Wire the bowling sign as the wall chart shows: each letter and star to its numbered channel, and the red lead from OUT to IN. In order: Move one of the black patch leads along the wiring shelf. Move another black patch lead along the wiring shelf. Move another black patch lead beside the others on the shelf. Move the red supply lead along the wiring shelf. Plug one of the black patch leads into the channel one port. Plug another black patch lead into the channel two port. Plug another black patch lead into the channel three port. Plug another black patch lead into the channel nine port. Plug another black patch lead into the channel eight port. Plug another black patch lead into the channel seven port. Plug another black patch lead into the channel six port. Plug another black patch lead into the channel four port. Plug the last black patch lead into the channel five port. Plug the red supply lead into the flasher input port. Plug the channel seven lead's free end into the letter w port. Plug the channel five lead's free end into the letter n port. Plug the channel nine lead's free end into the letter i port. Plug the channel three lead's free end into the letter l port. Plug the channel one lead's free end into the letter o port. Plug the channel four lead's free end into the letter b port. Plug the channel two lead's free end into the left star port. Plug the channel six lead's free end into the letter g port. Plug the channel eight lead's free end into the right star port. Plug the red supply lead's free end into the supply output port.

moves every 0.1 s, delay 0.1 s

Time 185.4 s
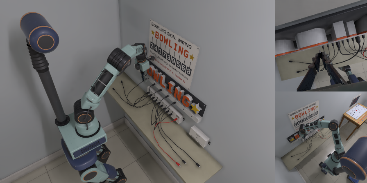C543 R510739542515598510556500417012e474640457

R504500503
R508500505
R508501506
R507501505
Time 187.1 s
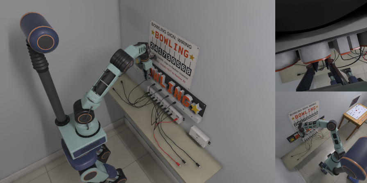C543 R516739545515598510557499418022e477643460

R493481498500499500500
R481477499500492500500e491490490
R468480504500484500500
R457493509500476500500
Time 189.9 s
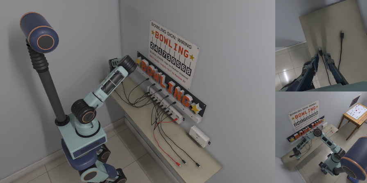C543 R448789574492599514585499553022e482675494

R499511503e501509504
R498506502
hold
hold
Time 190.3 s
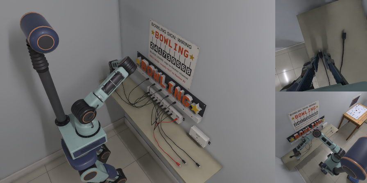C543 R447792575492599514585499553022e482677496

hold
R500501501501500500490
R499500501501500500490
R500500500500500500480
hold
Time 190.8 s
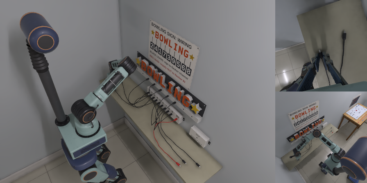C543 R447792575492599515585499553013e482677496

hold
hold
hold
hold
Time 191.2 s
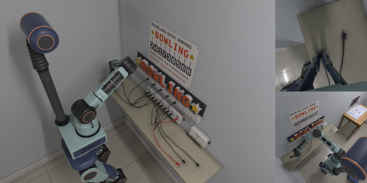C543 R447792575492599515585499553011e482677495

R500489500500501500500
R501478500500503500500
R504469497500512500500
R508465495500521500500
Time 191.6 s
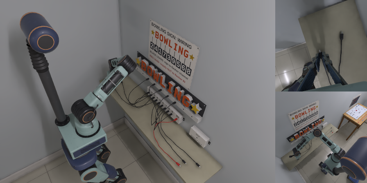C543 R448786575493599515587499549011e481674494

R512460493500527500500e492467482
R515458491500531501500
R520457488499532501500
R523457486499531500500
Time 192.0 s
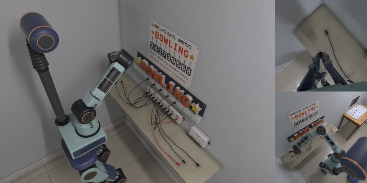C543 R453768571499598518600499508011e477659486

R528458483499531500500
R535458481500532500500
R541462481500532500500
R544468481499531500500e493485479
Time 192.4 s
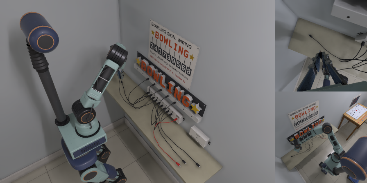C543 R467749563508598517592500461011e471644474

R547474484499532500500
R548480487500530500500
R546487492500524500500
R541494497500516500500
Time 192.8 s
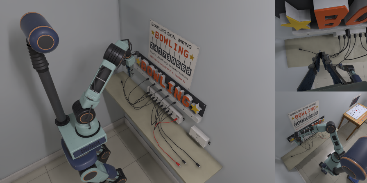C543 R487738556513598512565500424011e468639467

R532501502499508499500
R522504505
R511503504500500499500
hold
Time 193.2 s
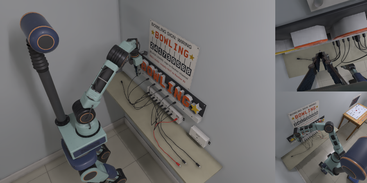C543 R499739557515598509557499418011e472642469

R500500500
hold
hold
R503500502
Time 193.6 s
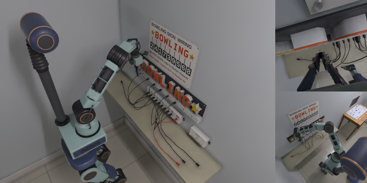C543 R500739557515598510557500418011e472642469

R506499505
R507500505
R506500504
R506500504
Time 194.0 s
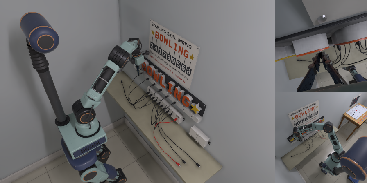C543 R502738559515598510557500418011e473644470

R506500505
R508500506e506507503
R509500506
R508500506
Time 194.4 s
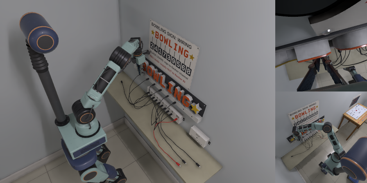C543 R504738561514599509557499418011e475647472

hold
hold
R502500502501500499515
R501500501501500499511
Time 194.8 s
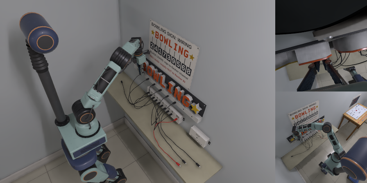C543 R505738561514599509557499418014e475647472

R499500499
R500498498
R497489498
R492480498500499500500
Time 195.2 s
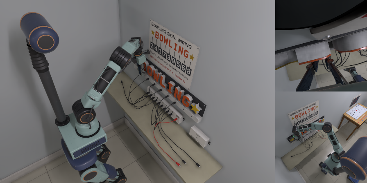C543 R505738561515598510557500418022e475646472

R478478504500491500500
R464485513500482500500
R458504524500476500500
R456523532500472500500e506516520
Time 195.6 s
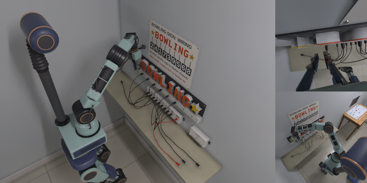C543 R491731566513598513574500433022e471643472

R461538535500470500500e512525527
R466545535500470500500e512530530
R470548533500470501500e511535532
R473551532501469501500e510540532
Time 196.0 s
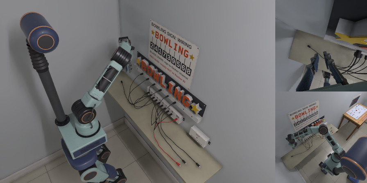C543 R477747579507598516594499467022e475652482

R477553530501469500500e508542530
R478553529501470500500e505545530
R482548524501476500500e502541526
R487542518501483500500e499534520
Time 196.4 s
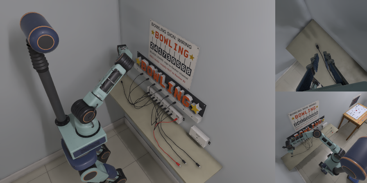C543 R466770592498599516599500512022e478671496

R493531511501491500500e498523513
R497523506e499515507
R500513502e500507503
Re501502500
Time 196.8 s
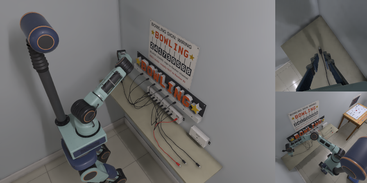C543 R464783596496599516597500524022e477683503

hold
hold
R499505501500499500500
R498511502500498500500
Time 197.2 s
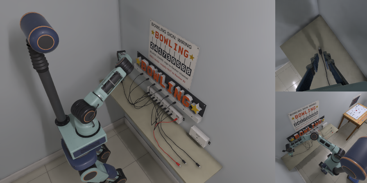C543 R464783597496598517597500524022e477684503

R498516503500498500500
R499516503
R499514504
R499511504
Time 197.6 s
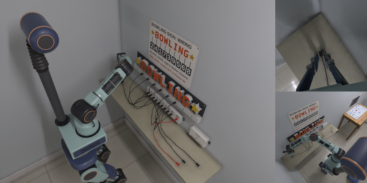C543 R463790598496599517597500526022e476687505

R500506503
hold
R500501500
hold
R500501500500500500490
R500500500500500500490
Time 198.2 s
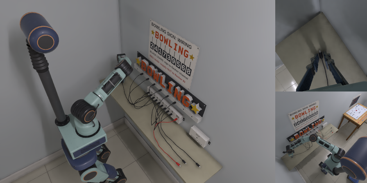C543 R463792599496598517597499526022e476690506

R500500500500500500490
R500500500500500500483
hold
hold
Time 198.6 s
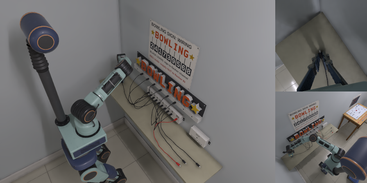C543 R463792599496599517597499526013e476690506

hold
hold
R500489500500501500500
R500478498500503500500
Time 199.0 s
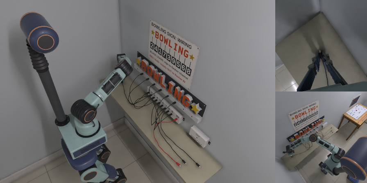C543 R463791599496599517597500526013e476690506

R501469494500511500500
R502465489500520500500e499468487
R503459485500526500500e497462483
R505456481500528500500e494459481
